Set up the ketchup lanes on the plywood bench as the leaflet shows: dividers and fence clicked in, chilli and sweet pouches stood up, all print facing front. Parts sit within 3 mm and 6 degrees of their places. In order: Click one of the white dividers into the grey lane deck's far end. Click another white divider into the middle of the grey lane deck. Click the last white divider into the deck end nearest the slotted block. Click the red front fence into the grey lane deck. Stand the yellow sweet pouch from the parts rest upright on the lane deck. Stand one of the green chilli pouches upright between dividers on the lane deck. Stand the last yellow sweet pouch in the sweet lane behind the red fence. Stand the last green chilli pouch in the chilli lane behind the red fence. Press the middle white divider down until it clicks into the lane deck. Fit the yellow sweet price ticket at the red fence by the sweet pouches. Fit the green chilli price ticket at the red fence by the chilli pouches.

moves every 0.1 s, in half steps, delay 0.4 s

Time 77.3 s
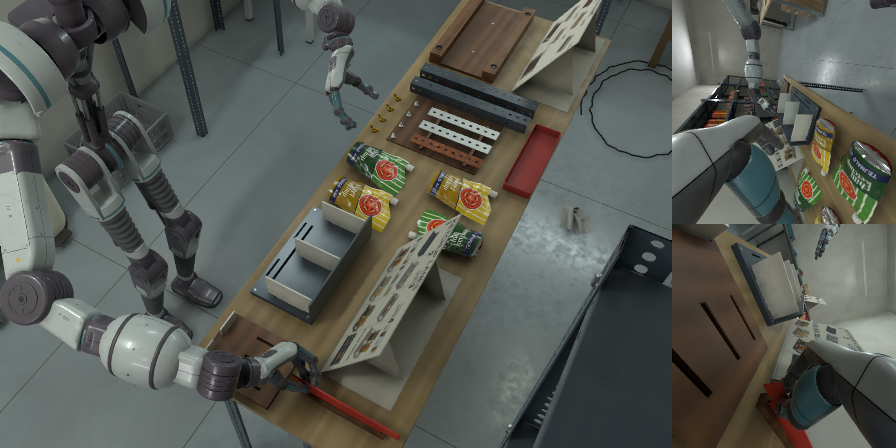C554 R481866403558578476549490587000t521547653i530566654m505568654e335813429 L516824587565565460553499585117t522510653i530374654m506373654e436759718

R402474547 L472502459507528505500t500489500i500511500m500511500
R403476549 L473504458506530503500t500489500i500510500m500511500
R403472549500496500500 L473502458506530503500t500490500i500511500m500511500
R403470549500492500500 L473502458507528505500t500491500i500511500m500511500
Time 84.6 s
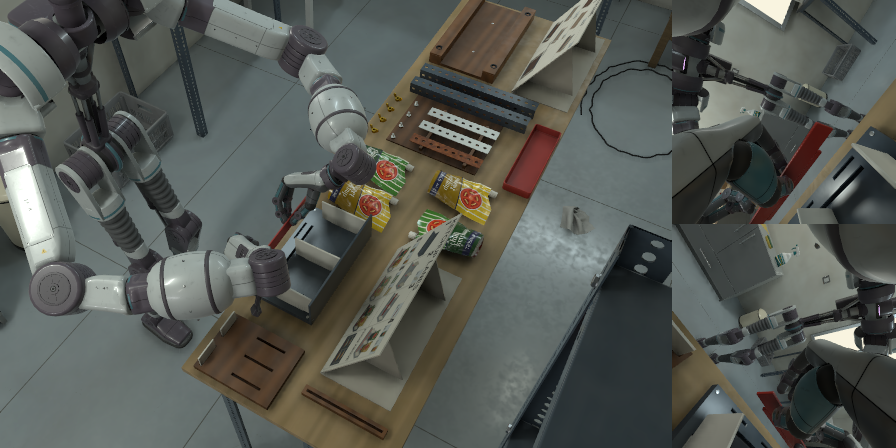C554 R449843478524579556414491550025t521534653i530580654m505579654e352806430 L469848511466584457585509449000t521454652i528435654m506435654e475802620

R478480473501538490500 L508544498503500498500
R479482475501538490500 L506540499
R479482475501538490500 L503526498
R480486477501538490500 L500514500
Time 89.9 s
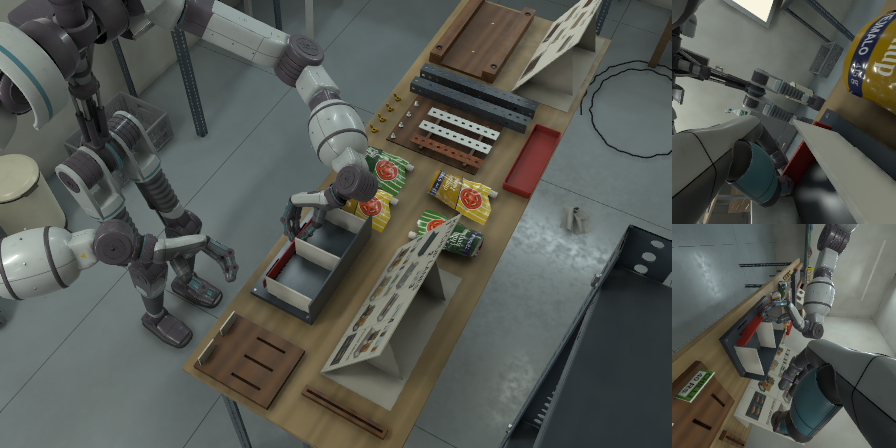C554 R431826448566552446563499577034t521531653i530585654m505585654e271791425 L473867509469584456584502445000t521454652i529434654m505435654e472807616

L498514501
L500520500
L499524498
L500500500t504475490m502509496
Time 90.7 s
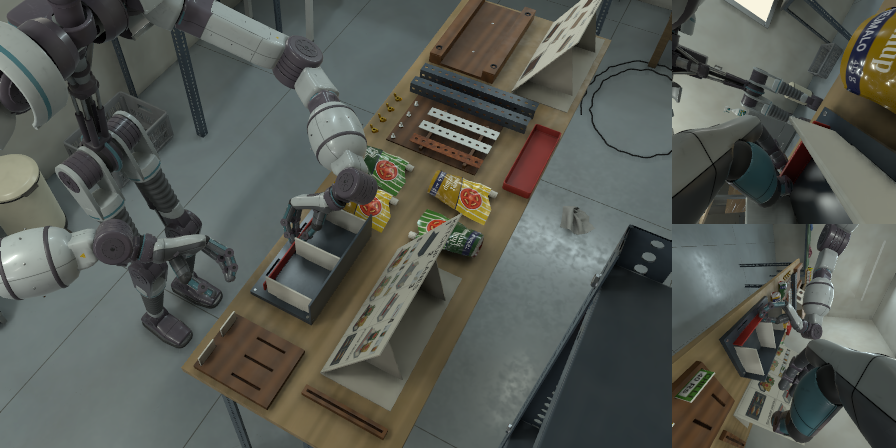C554 R431826448566552446563499577034t521531653i530585654m505585654e271791425 L473869509470585457584502445000t520454652i529435653m505435654e471807615

hold
hold
L498500501
L498498501
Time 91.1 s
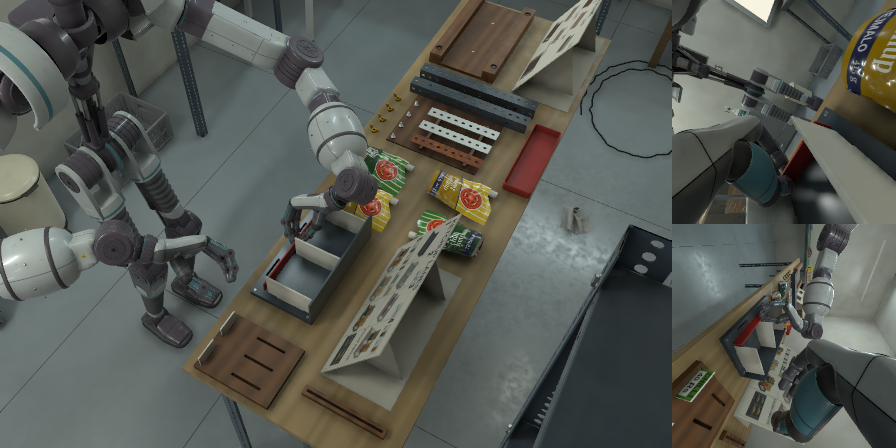C554 R431827447566552446563499577034t521531653i530585654m505585654e271791425 L473869509470585457584502445000t521454652i529434653m506435654e472808615

hold
L498496501
hold
hold
L498494501
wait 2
L498492501
hold
R498500501 L498500501
hold
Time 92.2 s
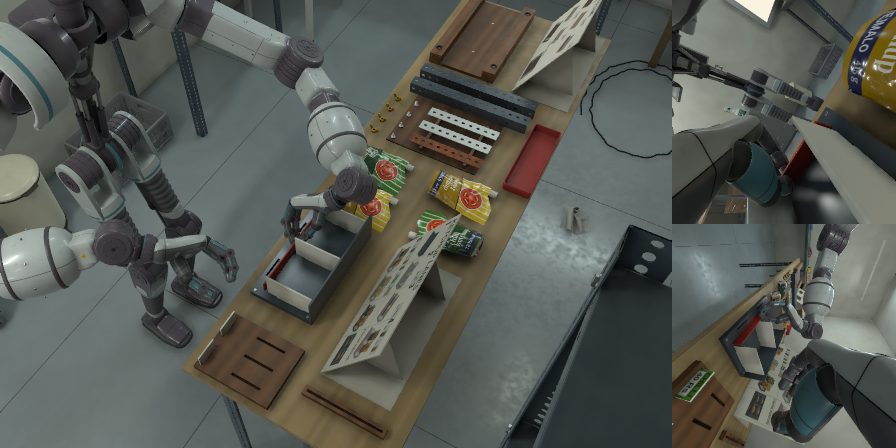C554 R431826447566552446563499577034t521531653i530585654m505585654e271791425 L473868509470585458584503445000t522454652i529435653m506435654e472808615

R498500501
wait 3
L498500501t501479492i500513495m500508496
L498502501t500492497i500505498m500503498
L498500501t500501500i500499500m500499500
L499496503
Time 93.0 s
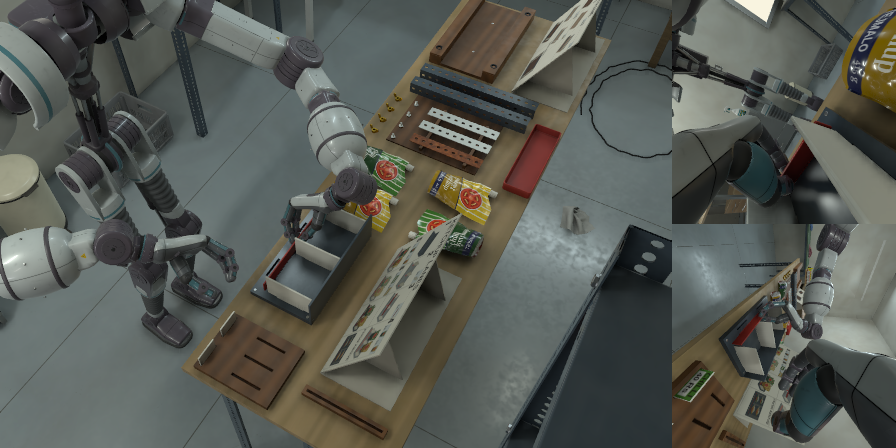C554 R431826448566552446563499577034t521531653i530585654m505585654e271791425 L473868509470585458584502445000t522454652i529434654m506435654e472808615

L503482505i500499500m500499500
L507466512t500499500i500499500m500499500
L511450519t500501499i500497500m500497500
L514440524500496500500t500506500i500492500m500492500
L518432531498486501500t500510500i500489501m500487500
L521426536498476501500t500511501i500487501m500486500e512474569
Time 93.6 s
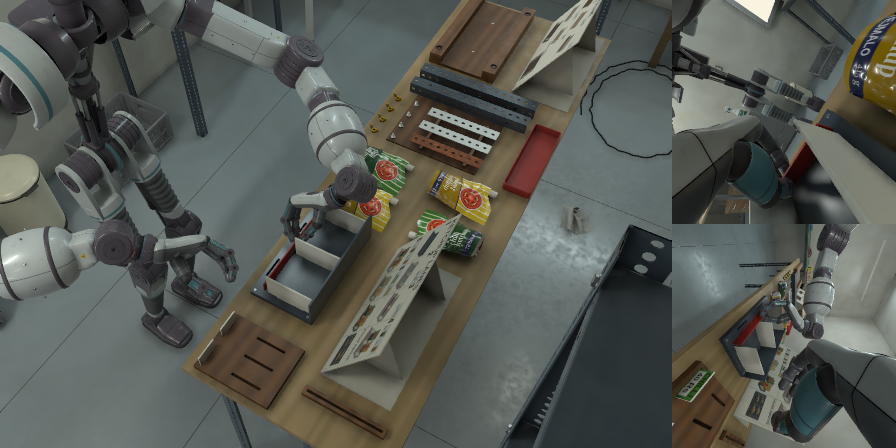C554 R431826447566552447563499577034t521531653i530585654m505585654e271791425 L473866510470585458584503446004t522457653i529433654m506434654e472807616

L523436535498468501500t500511500i501487500m500486500e507476577
L520446530498464501500t500512500i501488500m500488500
L518456527498462501500t500512500i501488500m500488500
L519458526498462501500t500512500i500488500m500489500
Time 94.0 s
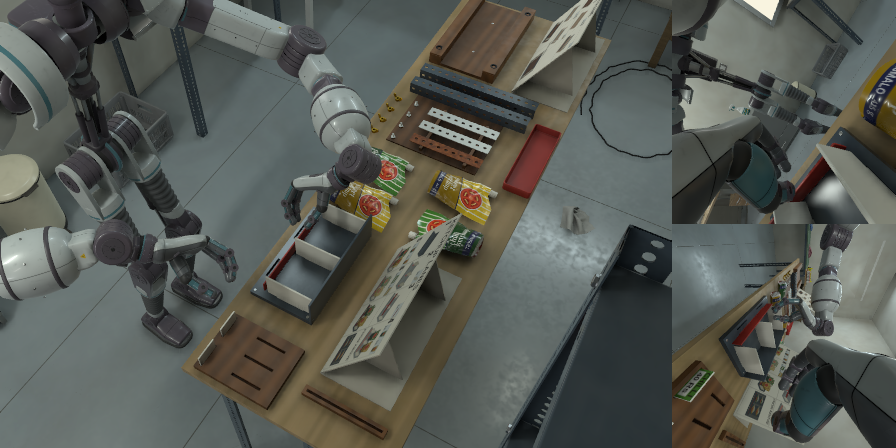C554 R431826447566552447563499577034t521531653i530585654m505585654e271791425 L476854515473585455587502451020t522464653i529424654m506424654e474804622

L522458527497462499500t500512500i500489500m500489500
L527460526497462499500t500512500i500489500m500489500
L532464528498464501500t500512500i500489500m500489500
L538470526498464501500t500511500i500489500m500489500e493480557
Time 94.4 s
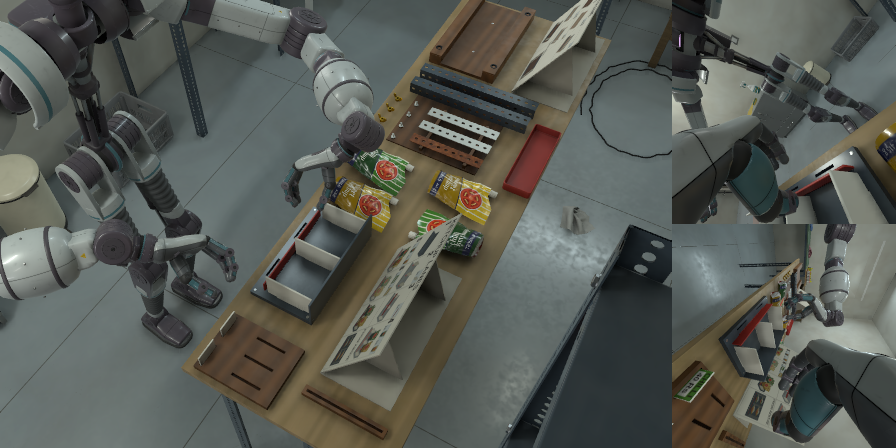C554 R431826448566552447563499577034t521531653i530585654m505585654e271791425 L481843521486585450597501475049t521477653i530409654m506408654e475800637

L549474525498462501500t500511500i500489500m500489500
L561478525501462502500t500511500i500489500m500489500
L573486527502464503500t500512500i500489500m500489500
L585492527502464503500t500511499i500489500m500489500
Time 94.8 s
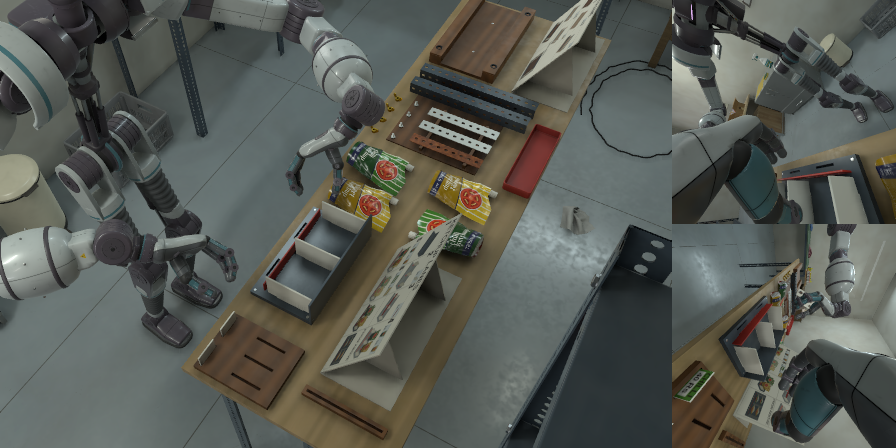C554 R431826448566552447563499577034t521531653i530585654m505585654e271791425 L487835526500585447600501501078t521492653i530394654m506394654e473797650

L593500525502464503500t500509499m500489500
L600504526504466502500i500494500m500491500e502486508
L603510524504468502500i500495499e506486499
L605512523504468502500e508488493
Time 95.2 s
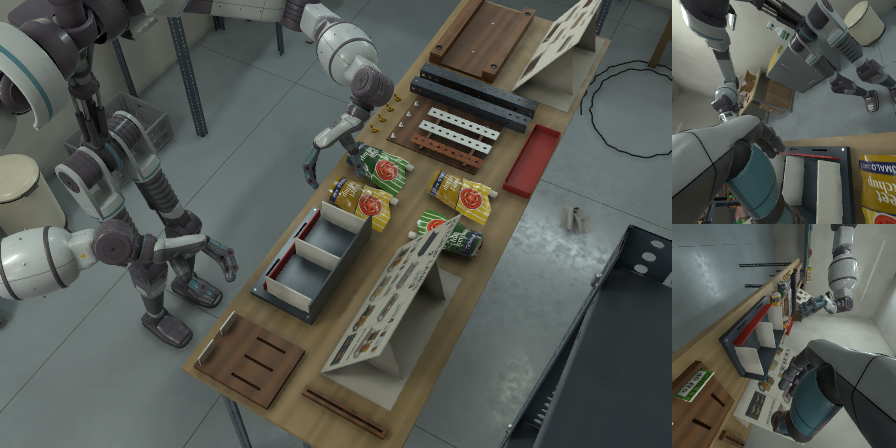C554 R431826448566552447563499577034t521531653i530585654m505585654e271791425 L499831531512585449597502525103t521504653i530382655m506382655e472793659

L604512521504468502500
L605508523504468500500
L605508523505468501500
L605510523504468502500
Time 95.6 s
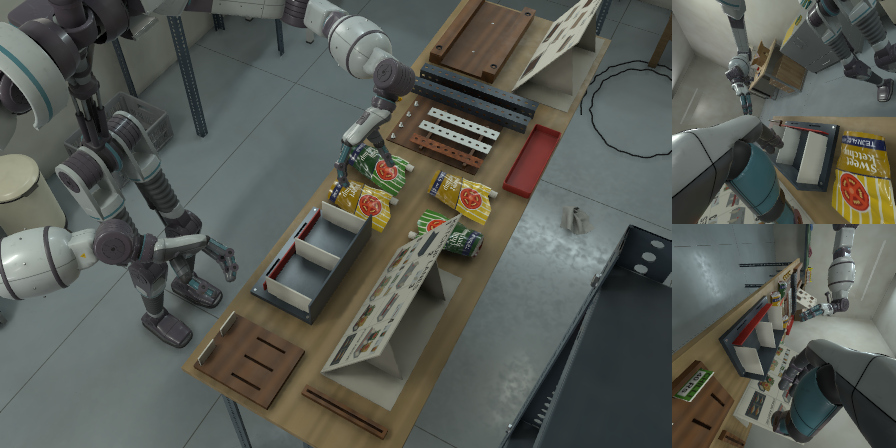C554 R431826448566552446563499577034t521531653i530585654m505585654e271791425 L519831537520587455588504547119t521513652i530372654m506370655e472791661

L604510521504470502500
L604512521505470501500e516484463
L606510520505468501500e517480458
L605512523505468501500e518480451
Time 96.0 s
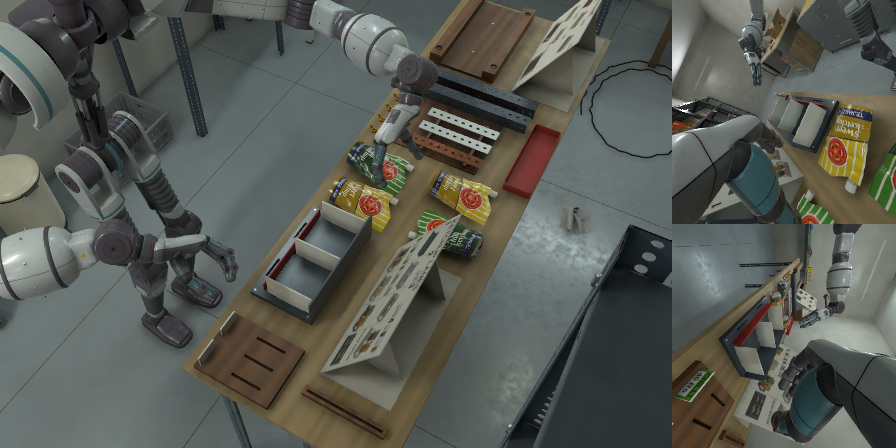C554 R431826448566552446563499577034t521531653i530585654m505585654e271791425 L541834542527589463575504566119t521513652i530370653m506370655e474790657

L601520520505470501500
L598534518505472501500
L580558512504476500500
L558574504503482498500
